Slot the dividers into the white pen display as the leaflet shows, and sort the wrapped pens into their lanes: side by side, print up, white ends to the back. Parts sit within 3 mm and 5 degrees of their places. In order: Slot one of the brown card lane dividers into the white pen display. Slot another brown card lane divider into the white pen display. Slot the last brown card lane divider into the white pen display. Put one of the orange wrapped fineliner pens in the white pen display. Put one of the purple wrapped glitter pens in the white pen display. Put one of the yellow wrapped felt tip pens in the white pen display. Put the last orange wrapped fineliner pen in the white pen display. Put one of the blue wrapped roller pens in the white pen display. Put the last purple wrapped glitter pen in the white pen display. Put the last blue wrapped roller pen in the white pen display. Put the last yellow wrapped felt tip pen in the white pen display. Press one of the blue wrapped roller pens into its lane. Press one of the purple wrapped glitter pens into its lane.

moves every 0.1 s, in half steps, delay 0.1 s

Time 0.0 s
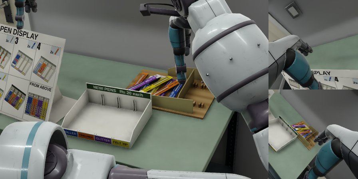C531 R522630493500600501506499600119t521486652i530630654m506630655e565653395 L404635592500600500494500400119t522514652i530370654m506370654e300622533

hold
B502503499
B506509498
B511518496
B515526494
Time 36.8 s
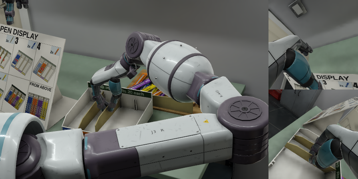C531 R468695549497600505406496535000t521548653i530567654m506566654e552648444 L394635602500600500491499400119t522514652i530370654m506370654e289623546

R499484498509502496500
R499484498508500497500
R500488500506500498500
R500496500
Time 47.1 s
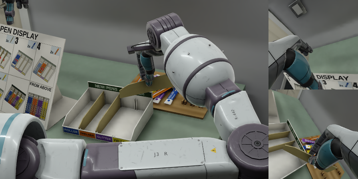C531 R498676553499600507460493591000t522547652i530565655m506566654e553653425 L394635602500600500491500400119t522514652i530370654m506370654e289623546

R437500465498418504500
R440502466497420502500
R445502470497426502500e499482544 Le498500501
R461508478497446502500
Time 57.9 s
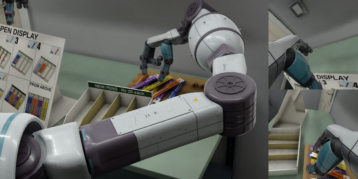C531 R508681577472592473428498569025t521527653i522591655m508554593e546642465 L394635602500600500491500400119t522514652i530370654m506370654e289622546

R545514559488514508500t500509500i501489500
R541524557490512507500t500503500
R535538544492510506500t500503500i501493500
R525546533495508503500t500503500i501493500
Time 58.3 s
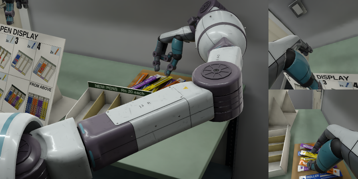C531 R516686589464588468434500575012t521534653i523580655m508554593e541643478 L394635602500600500491500400119t522514652i530370654m506370654e289623546

R516550520497506502500t500504500i501493500
R511546512t500505500i501493500
R505540507t500505500i501494500
R502530503500500500500t500505500i501494500
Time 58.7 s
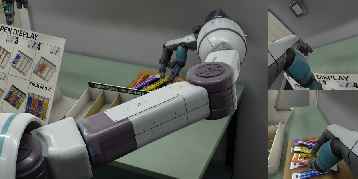C531 R519695592462587468436500577003t522539654i525571656m508554593e540646482 L394635602500600500491500400119t522514652i530370654m506370654e289623546

R501518502t500505500i501493500
R500506500t500505500i500495500
Rt500506500
Rt500506500
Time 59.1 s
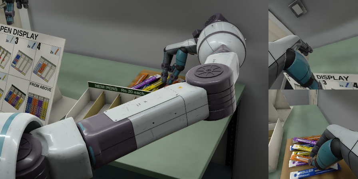C531 R519697592462587468436500577000t522545654i525565655m508554593e539647482 L394635602500600500491500400119t522514652i530370654m506370654e289623546

R499500498t500506500
R487500492499500498500t500503499i500499500
R477500484499498498500m500500499
R480500485i500499500
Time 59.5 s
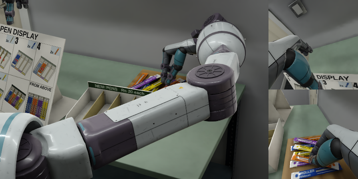C531 R516697591463587467435501576000t522548654i525565655m508554592e540646480 L394635602500600499491499400119t522514652i530370654m506370654e289623546

Rt500505499i501496499m500500498
Rt500505499m500500496
Rt500504499
Rt500503499i500498499
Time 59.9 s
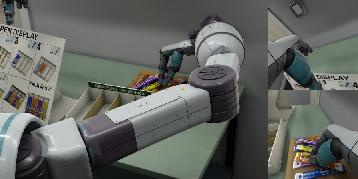C531 R515697590463587467435501576000t521548654i525565655m508554589e541646479 L394635602500600500491500400119t522514652i530370654m506370654e289623546

hold
Rt500503499m500500501
Rt500502499i500501500m500500502
Rm500500503
R500502500
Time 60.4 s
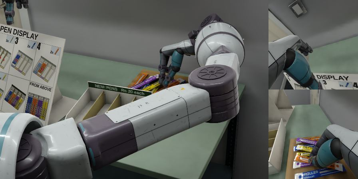C531 R515697590463587467435501576000t521546654i525562654m508554589e541646479 L394635602500600500491500400119t522514652i530370654m506370654e289623546

R498508501
R498510501500502500500
R500512500
R502510499m500500499
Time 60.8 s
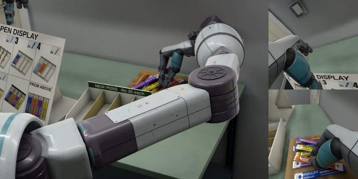C531 R515699590463587467436501577000t521546654i526562654m508554591e541647479 L394635602500600500491500400119t522514652i530370654m506370654e289623546

R500510500
R500508500
R500508500
R500508500
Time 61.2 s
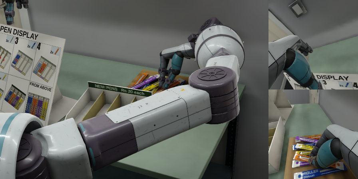C531 R515701590462587467436501577000t521546654i526562654m508554590e541647479 L394635602500600500491500400119t522514652i530370654m506370654e289623546

R500508500
R500508500
R500500500
Rt500507498i500499500
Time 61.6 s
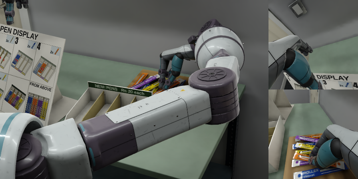C531 R515702590462587467436501577000t521546654i526562654m508554590e541647479 L394635602500600500491500400119t522514652i530370654m506370654e289623546

Rt501510497i501495498m500500498
Rt501511497m500500496
Rt501516495i502488495
Rt502515495i502487495m500500496
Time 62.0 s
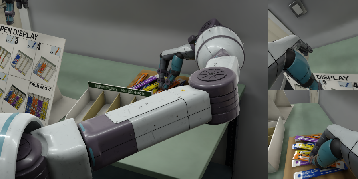C531 R515701590462587467436501577000t521549653i526564655m508554587e541647479 L394635602500600500491500400119t522514652i530370654m506370654e289623546

Rm500500496
Rt501509497i501492497
R500504500t500502499i500499499m500500496
R497504492t500501499i500499500m500501497
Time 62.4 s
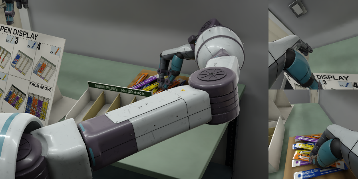C531 R515701590462587467436501577000t521549653i526564655m508555583e541647479 L394635602500600500491500400119t522514652i530370654m506370654e289623546

R492504481m500501500
R488504472m500500502
R487504467m500499503
R488504472t501506498i501495498m500499503
